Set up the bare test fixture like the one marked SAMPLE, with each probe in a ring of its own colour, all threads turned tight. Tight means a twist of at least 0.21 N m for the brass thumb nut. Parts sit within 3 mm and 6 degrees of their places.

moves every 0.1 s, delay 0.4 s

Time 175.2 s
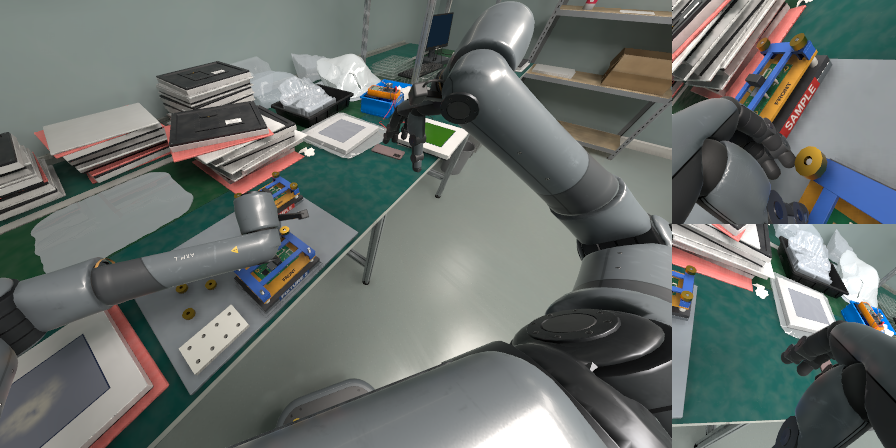C549 R536567359500600499472501596096t517487622i529606623m506607625r482607621e607569295 L459624351499600501534501406033t516477623i526426625m506429625r487460566e395572274

L476500509i500499500m500502500
R497499500 L465499497i500499500
L468500484t499500500
R498499500 L474500478t494496500m500499500
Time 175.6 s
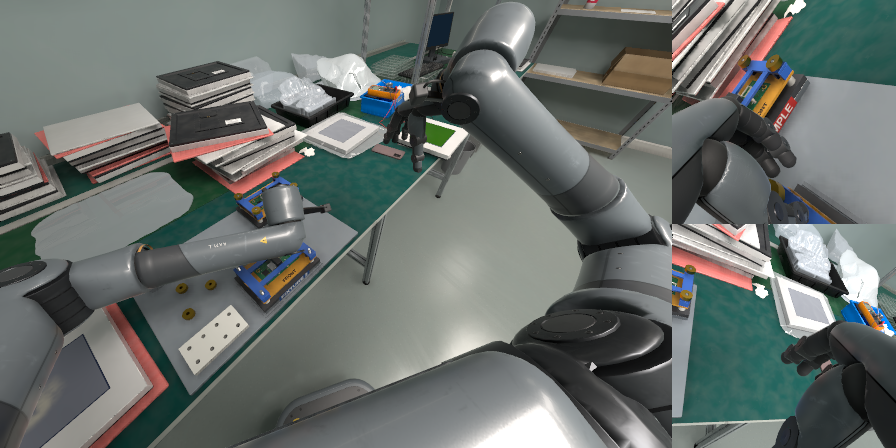C549 R537567359500600499472501596096t517487622i529606623m506607625r482607621e607569294 L468624358499600500534500406032t517477623i526430625m506428625r487460566e402571281

R497500500 L496500479t496493500e489498490
L517501485t499498500e503500503
L531500498
R503500500 L537499511t501501500
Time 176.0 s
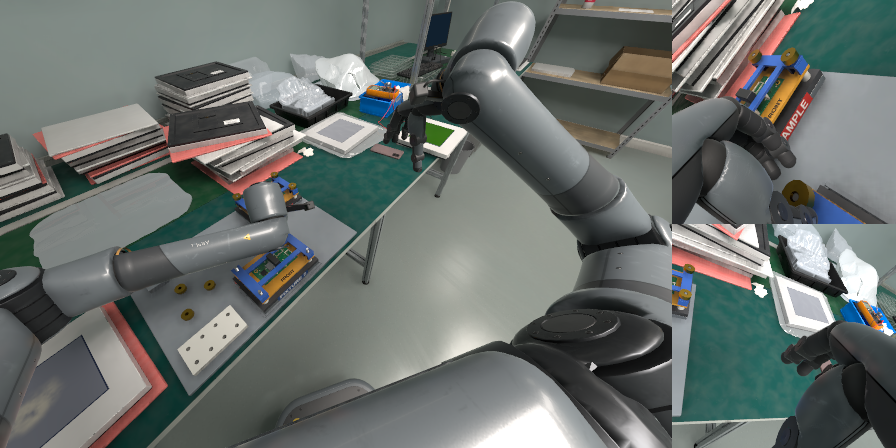C549 R537566359500600499472501596096t517487622i529606623m506607625r482607621e607569295 L456624355499600500534501406035t518480624i526429624m506429625r487460566e393571273

L530500518
R503500499 L515500522i500505499m500504499
L491500518i500501500
L474500508e487495492
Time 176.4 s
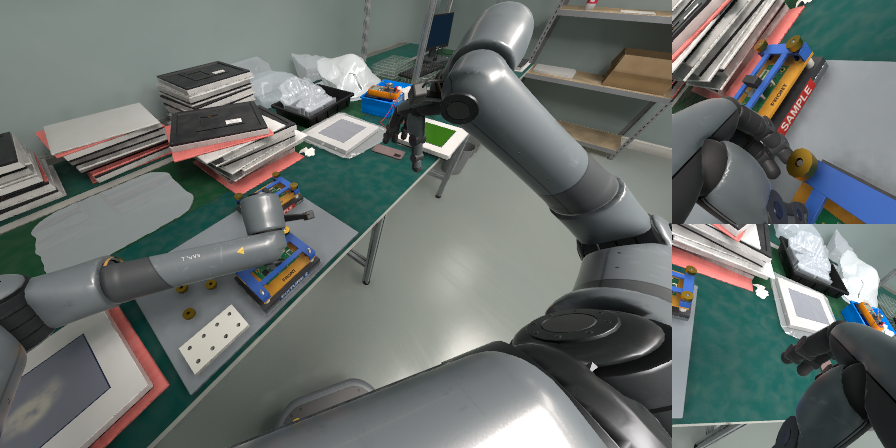C549 R536567359500600499472501596096t517487622i529606623m506607625r482607621e608569294 L463624352499600500534501406035t516477624i526423625m506428625r487460566e399572277

R497499500 L466500494e476493483
L467500483
R498499500 L478501478t494494499
R497500500 L499500478
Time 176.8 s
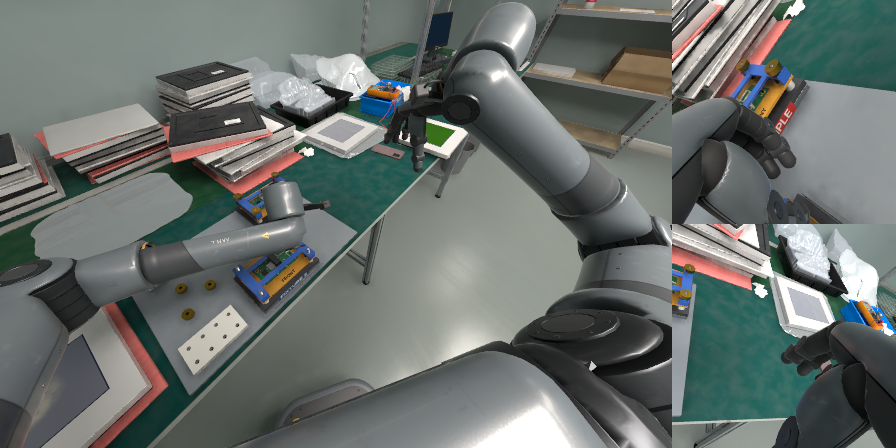C549 R537567359500600499472501596096t517487622i529606623m506607625r482607621e607569294 L465624359499600500534500406032t517478624i526429624m506429624r487460566e400571279

L520501487t499498500
L533500499
R503500500 L535500512t501501500e525503522
R504500500 L529500520i499508499e525499522
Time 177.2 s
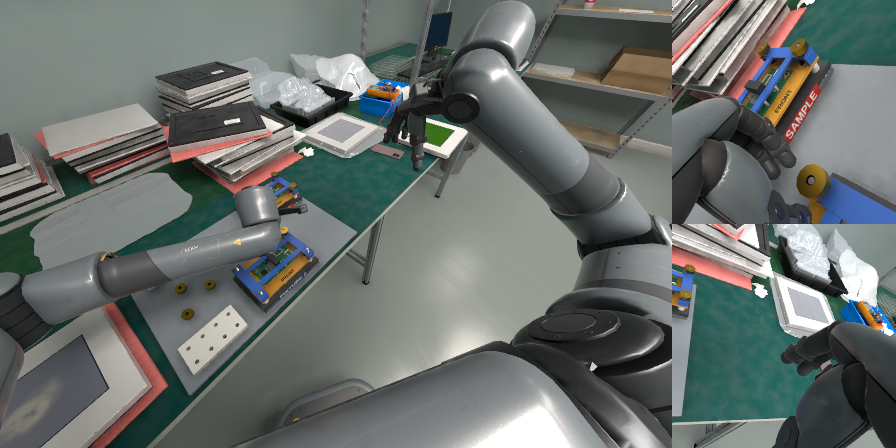C549 R537566359500600499472501596096t517487622i529606623m506607625r482607621e607568295 L456624352499600500534501406032t517478624i526429625m506429624r487460566e393571272

R503500499 L511500521
L490500518i500501500
L472500506
R497499500 L465500493i500499500
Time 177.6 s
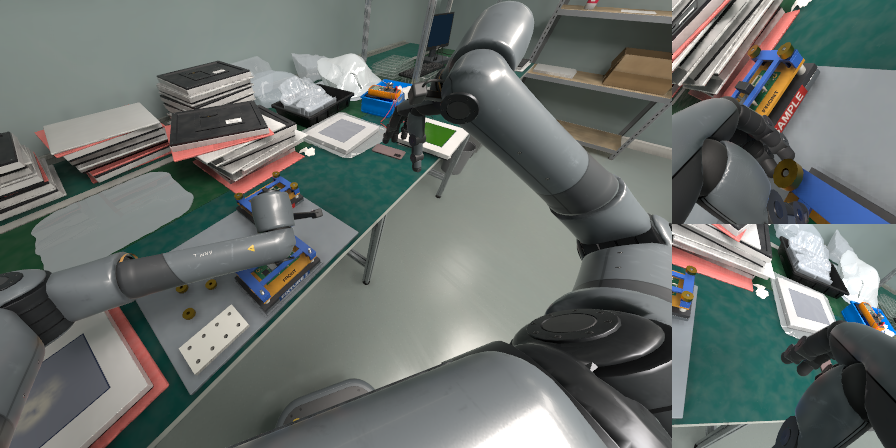C549 R537566359500600499472501596096t517487622i529606623m506607625r482607621e608569294 L467624354499600500534501406034t516477624i526428625m506425625r487460566e402572279

L469500482
R497499500 L479500477t494494499e480495482
L502501480t497494499
L522501488t499498500
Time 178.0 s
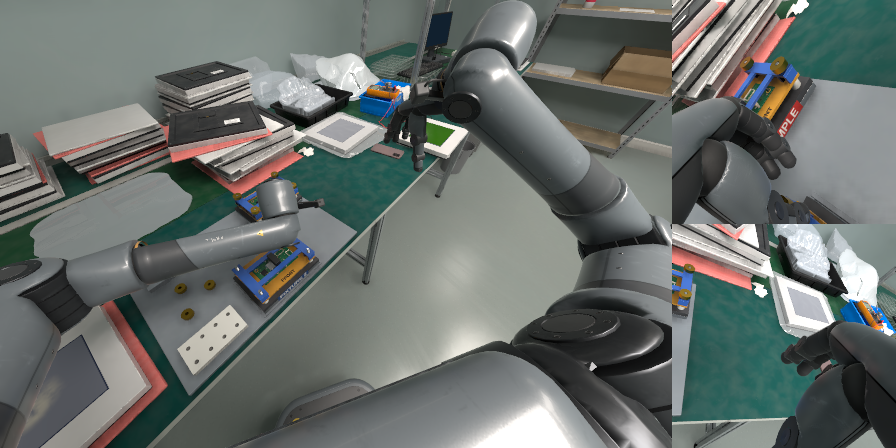C549 R537566359500600499472501596096t517487622i529606623m506607625r482607621e607569294 L462624358500600500533500406035t522481624i526429625m506429624r487460566e397571277

R503501500 L534500502
L537499513
R503500499 L524500520i499508499
L508500521t501500500
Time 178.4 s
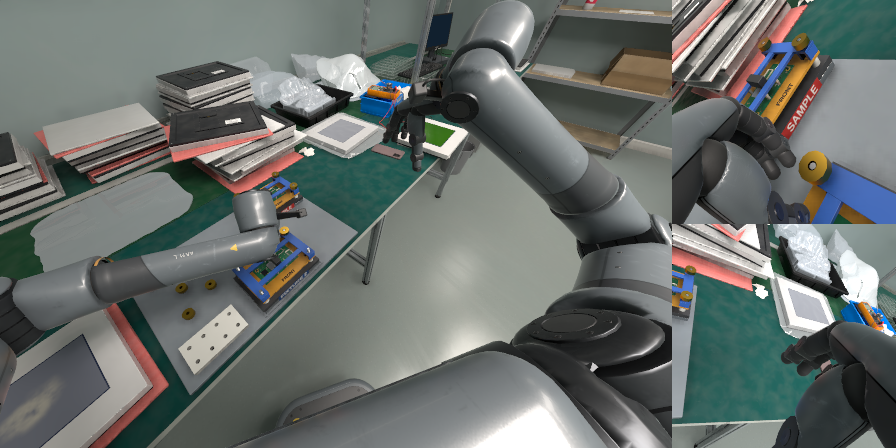C549 R536566359500600499472501596096t517487622i529606623m506607625r482607621e608568295 L458624351499600500534501406032t516477623i526428624m506429624r487460566e394571273

L486499515i500501500e497494500
R498500500 L470500505e484493490
L466500491e475494481
L469500481
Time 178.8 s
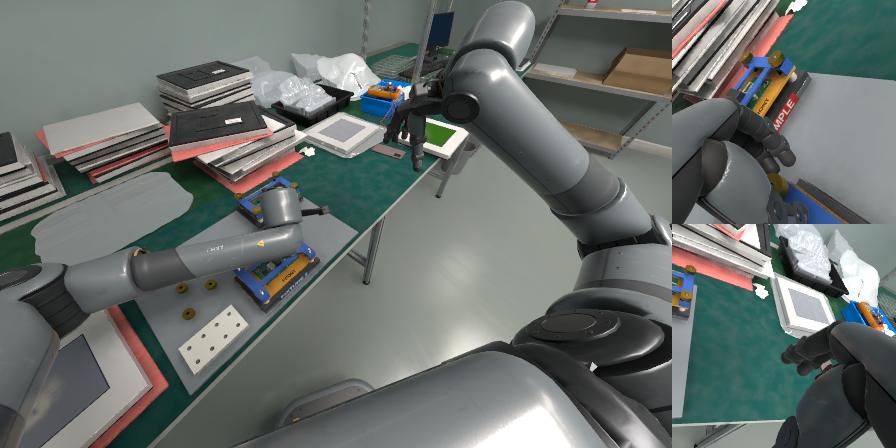C549 R537566359500600499472501596096t517487622i529606623m506607625r482607621e607569294 L468624356499600500534500406032t516477624i526429624m506428625r487460566e402572280

R497499500 L483500478t494494499
L504500480t497496499
L524501490t499499500
R504501500 L535500503
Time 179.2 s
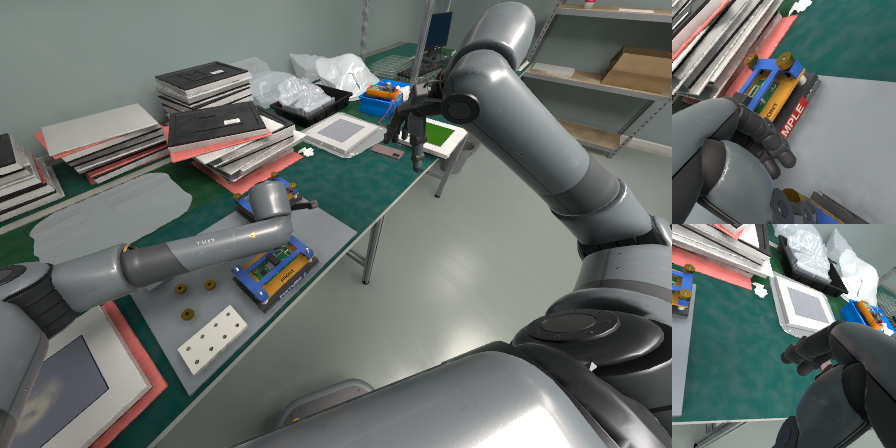C549 R537567359500600499472501596096t517487622i529606623m506607625r482607621e606569294 L458624356499600500534500406037t520483624i526429624m506429624r487460566e394570274

L535500515
L524500521i499508499
R502499499 L505500520e511496510
L484499515i500501500e496493500
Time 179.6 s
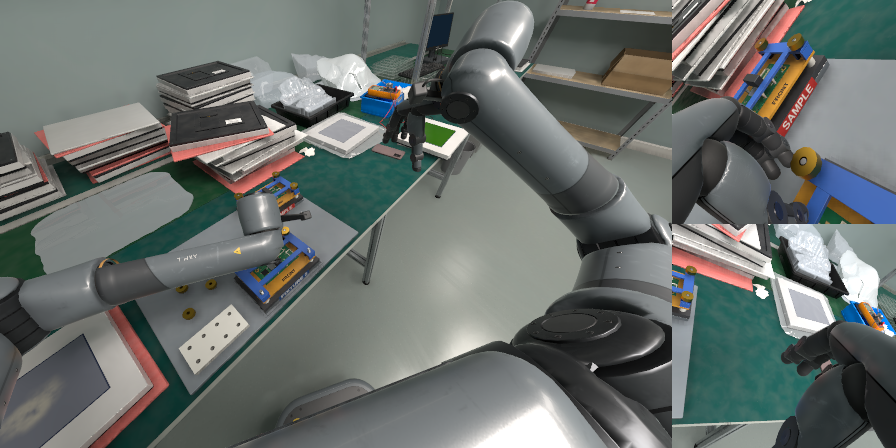C549 R536566359500600499472501596096t517487622i529606623m506607625r482607621e608569295 L461624351499600501534501406034t516477623i526423625m506429624r487460566e397572276

R497499499 L468500502i500499500e481495487
L466500489e475497480
L472500480
R498500500 L485500477500499500500t495493499
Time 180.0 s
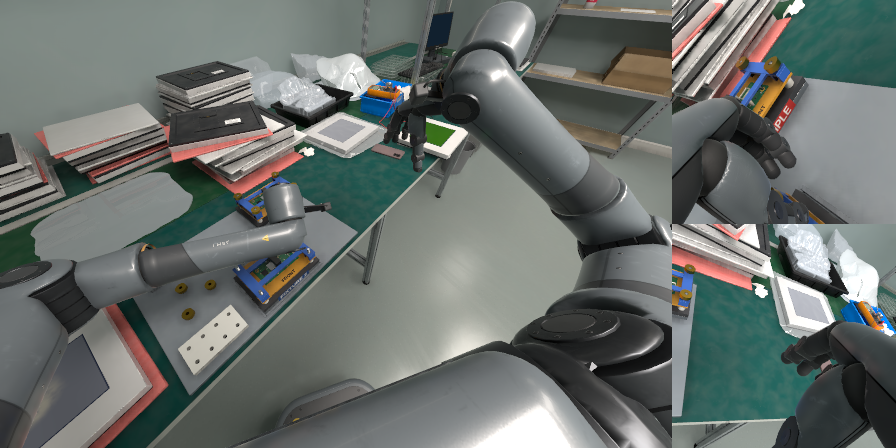C549 R537567359500600499472501596096t517487622i529606623m506607625r482607621e607569294 L467624359499600500534500406031t516477624i526430624m506429624r487460566e401571280

L508501482
L526500492t500499500
L535500506t501500500
L534500514e525501522
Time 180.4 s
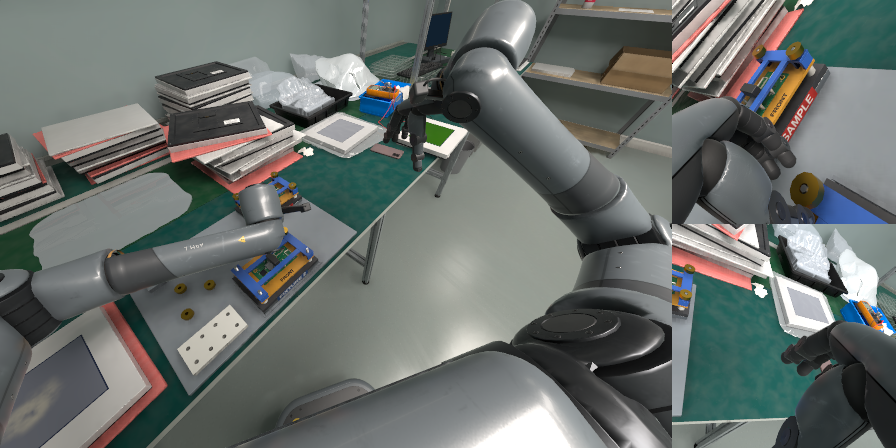C549 R537566359500600499472501596096t517487622i529606623m506607625r482607621e607568295 L456624354499600500534501406033t517479624i526429624m506429624r487460566e393570272

R503500500 L511500511500502500500i499508499
R503500499 L489499505i500503500
L482500501i500501500m500503499
R497499499 L490500499i500499500m500501500
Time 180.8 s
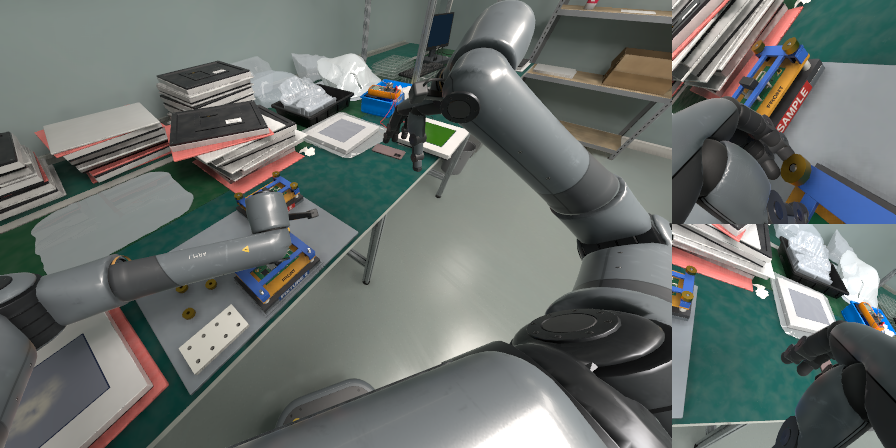C549 R537566359500600499472501596096t517487622i529606623m506607625r482607621e607568294 L465624352499600500535500406035t516477624i526425625m506426625r487460566e400572278

L498500500
Lm500499500
hold
hold
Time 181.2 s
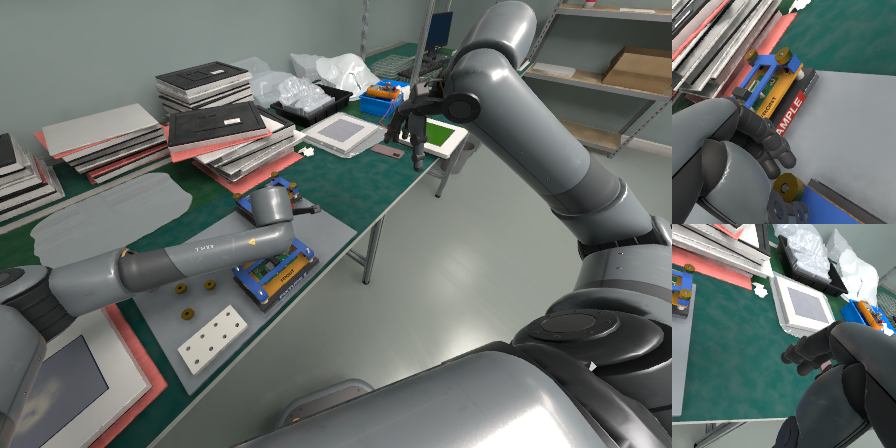C549 R537566359500600499472501596096t517487622i529606623m506607625r482607621e607569295 L462624355499600500533500406031t517477623i526430624m506429624r487460566e397571277

hold
L499500499
R500500500
hold
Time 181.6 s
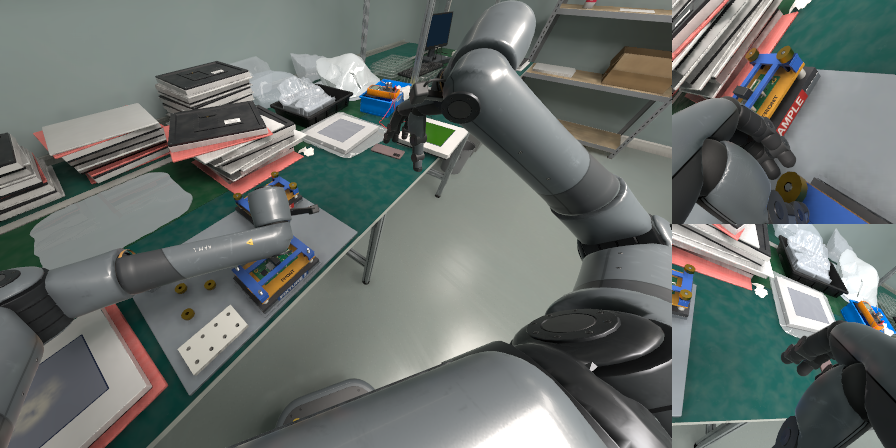C549 R537566359500600499472501596096t517487622i529606623m506607625r482607621e607568294 L462624355499600500533500406032t517477624i526429624m506429624r487460566e397571276

hold
L500501500t500495500i500504500m500505500
L500502500500501500500t500490500i499510500m500511500
L500502500500503500500t500496499i500501500m500501500
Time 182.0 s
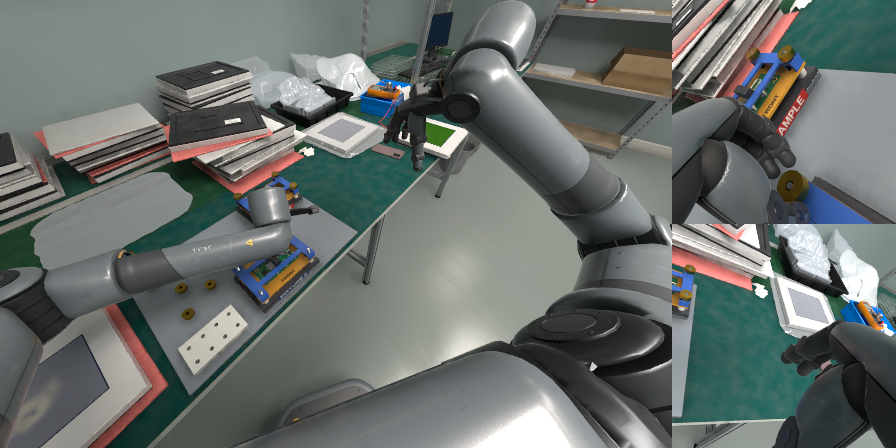C549 R537566359500600499472501596096t517487622i529606623m506607625r482607621e607568294 L462624355499600500533500406032t517477624i526429624m506429624r487460566e397571276

L500500500500505500500t501490497i500503499m500502498r500500498
L499500500500510500500t502481494i500506498m500504497r500500497
L499500501500517500500t503476492i499510497m500509496
L499500501500530500500r500500497
L499500501500542500500t502477492i499512497m500507498r500500497e481482486
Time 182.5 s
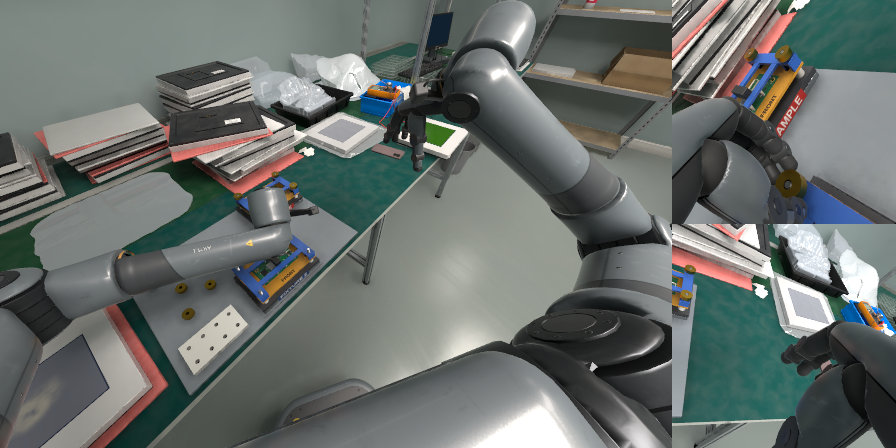C549 R537566359500600499472501596096t517487622i529606623m506607625r482607621e607568295 L462625355499600500531500405023t516473623i525433624m506434624r487460566e396571276

L499500501500548499500
L500500501500548499500r500500497
L500500501500544499500t500478492i499513496e496468503
L499500501500540500500i499514496r500499497
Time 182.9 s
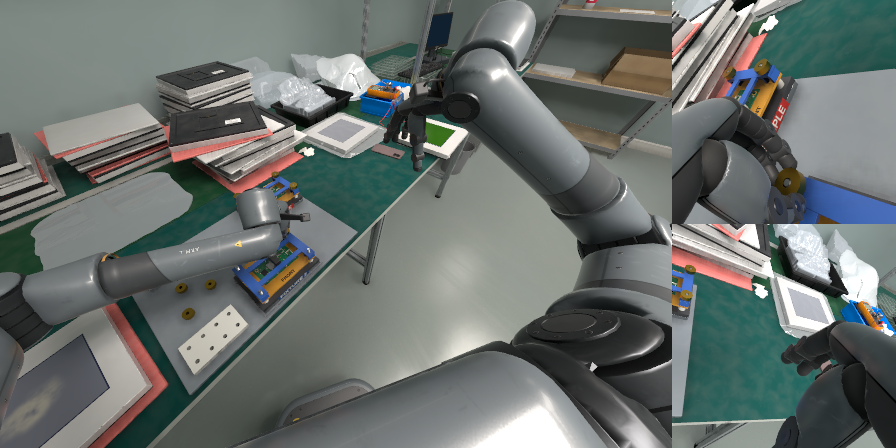C549 R537566359500600499472501596096t517487622i529606623m506607625r482607621e607568295 L462625354499600500497500400018t518470623i525433624m506437622r487460562e390567272

L500500501500531500500
L501500501500516499500
Lt497479492r500499499
L501499500500502500500
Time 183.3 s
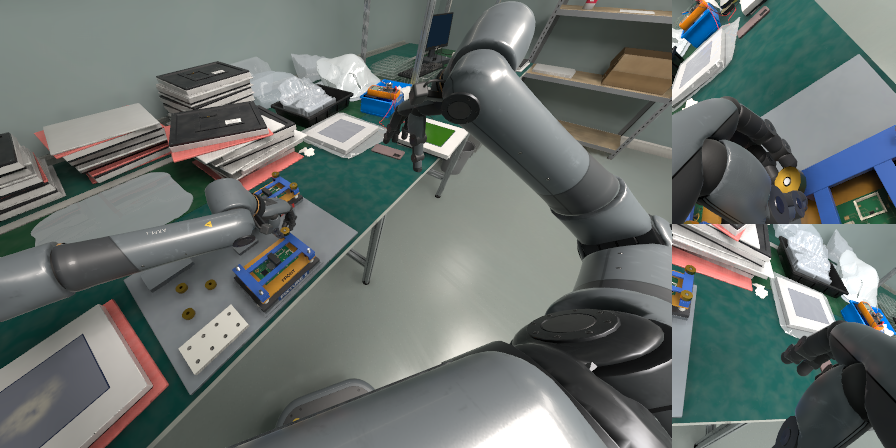C549 R537566359500600499472501596096t517487622i529606623m506607625r482607621e607569295 L462625354499600500436500423017t520469623i525432625m506438623r487460559e388555272

hold
Lt495479493r500499499
L501500500500507501500
L500500501500522501500
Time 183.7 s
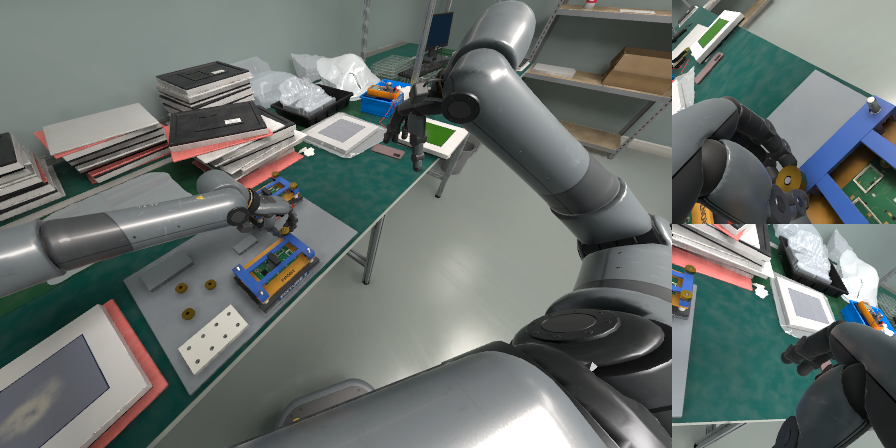C549 R537566359500600499472501596096t517487622i529606623m506607625r482607621e607568295 L462625355500600501421501438017t521469623i525432625m506439623r487458557e389554273

L501500500500532500500e512517511
L501500500500524499500
L501500499
L501500499500503500500t494479492m500504498
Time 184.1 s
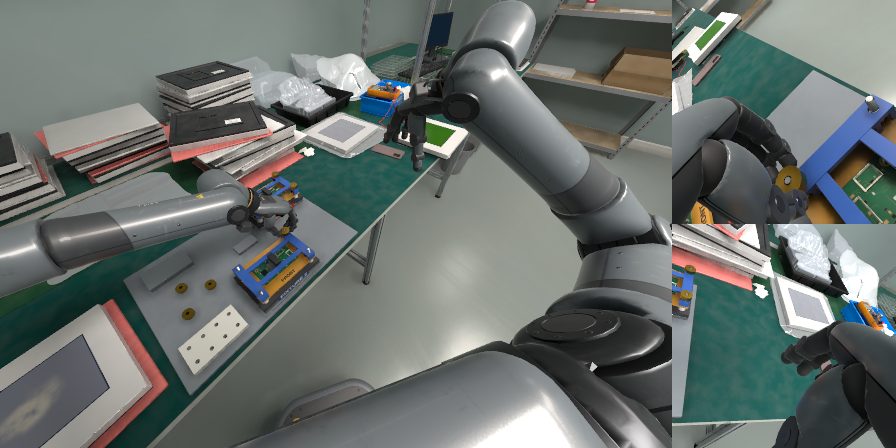C549 R537566359500600499472501596096t517487622i529606623m506607625r482607621e607568295 L462625355499600501417500445017t520469623i525432625m506439623r486457556e390554274

hold
hold
L501500499499520501500
L501500498499536501500t501479493i499518495m500506498
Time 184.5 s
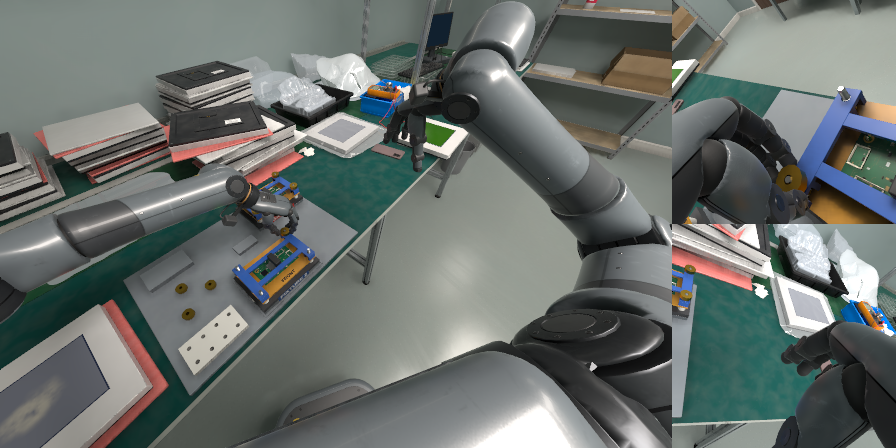C549 R537567359500600499472501596096t517487622i529606623m506607625r482607621e607569294 L462625355500600501405501468017t520469623i525432625m506439623r486457556e393559276

L502500497499529499500
L502500495t504481493i499520494
Lt508482494i498520494m500502500
R499498497
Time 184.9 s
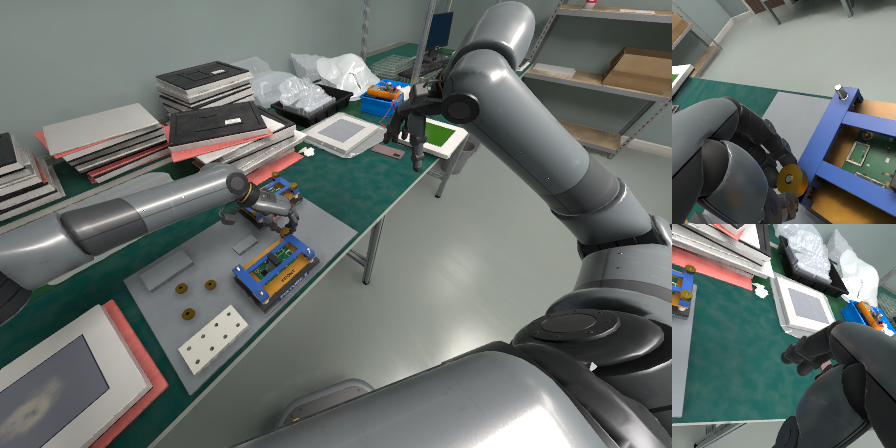C549 R537567359500600499472501596096t517487622i529606623m506607625r482607621e607569294 L462625355500600501401500486013t512466622i525431625m506441622r486457556e397561280

L499500494t507486496i499515496
R499499498 Lt502495499i500505499m500500499
L499499494500499501500t500500499i500499500m500499500
L499497494500494501500t500501500i500499500m500498500
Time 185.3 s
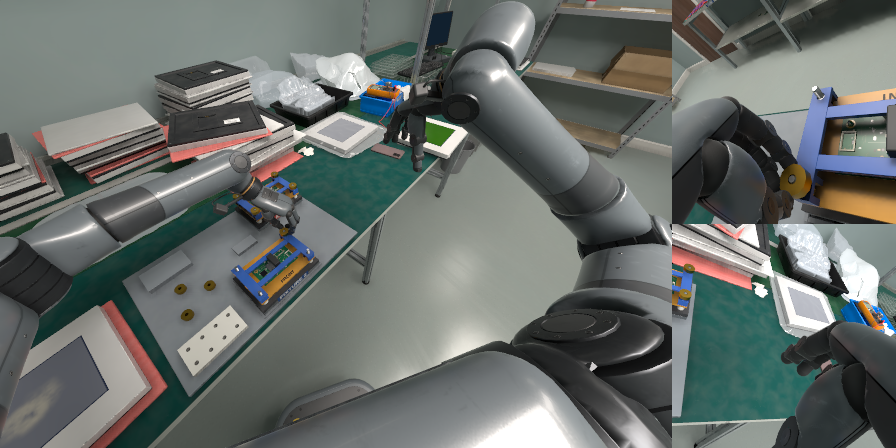C549 R537567359500600499472501596096t517487622i529606623m506607625r482607621e607568294 L462625355501600501400501503007t509463621i525434625m506445621r486457556e400562281

L499494494499487501500t500501500i500498500m500498500
R501498498 L499495495499473501500t501502500i500498499m500498499
L499497496500461501500t502507500i500495499m500493500r500501502
L499499497500458500500t505514501i501493499m500486501r500501505e479483481
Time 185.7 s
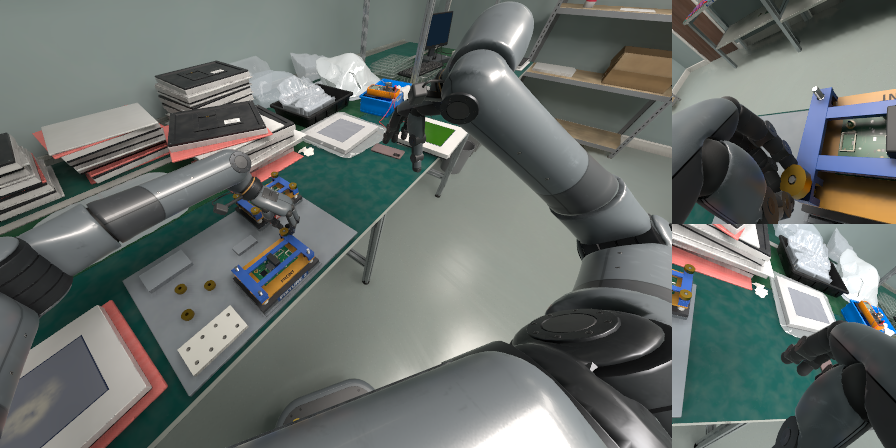C549 R536567359500600499472501596096t517487622i529606623m506607625r482607621e607568294 L462625355501600502400501502010t508465621i525432625m506444622r486457556e398562280

R500500499 L500500498500459499500t506512502m500485502r500501505e484494483
L501501499500459499500t505508502i500499500m500490502r500501505e489519483
L502501499500458500500t504503501i500502500m500498501r500501505
L501499500501467499500r500501505
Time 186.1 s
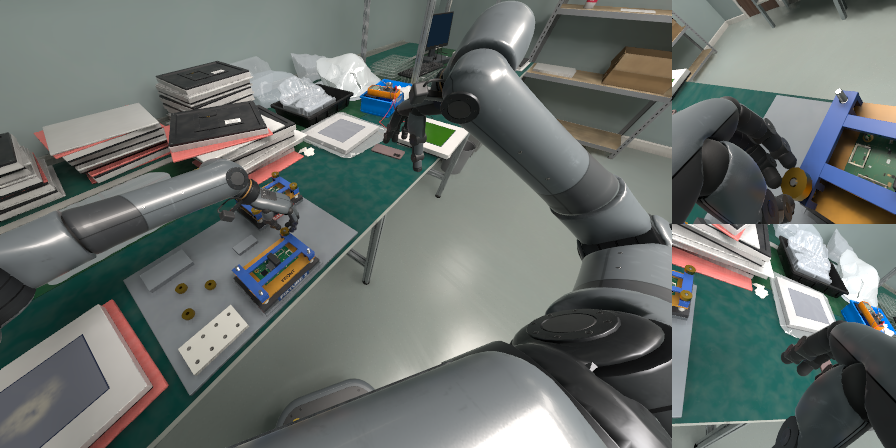C549 R537566359500600499472501596096t517487622i529606623m506607625r482607621e607569295 L462623355499600501409499459020t510469621i526428625m506437622r487458557e390556274

L501498500502484499500
R500500500
hold
hold
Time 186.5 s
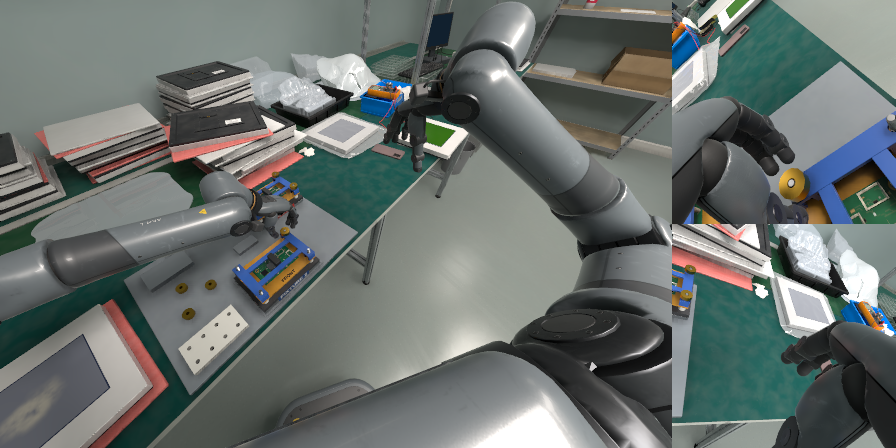C549 R537567359500600499472501596096t517487622i529606623m506607625r482607621e607569294 L462623355499600500447499415038t516480623i526426624m506426624r487459564e388564269

hold
L500504500t500497500i500502500m500502500
L500507500499501501500t500491500i499508500m500508500
L500506500499503500500t500489500i499511500m500511500
